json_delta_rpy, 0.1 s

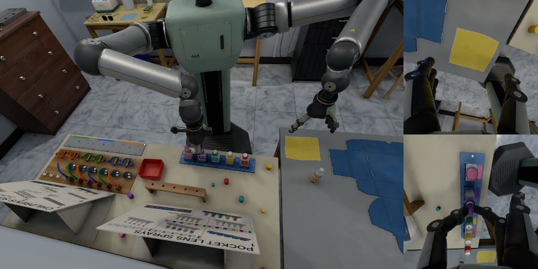R 466 -59 877, -5 1 -100, -100 8 5, 6, tips 0 -13 143, 23 84 143, 0 11 146, -23 79 144. L 418 393 890, -1 0 -100, 4 -100 0, 126, tips 0 76 145, 23 -74 147, 0 -74 147, -23 -74 147. Base. Camera 916 24 1557, -60 -9 -79, 1 99 -12

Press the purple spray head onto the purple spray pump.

{"right": {"position": {"x": 0.0, "y": 0.4, "z": -2.0}, "grip": 0.00}}
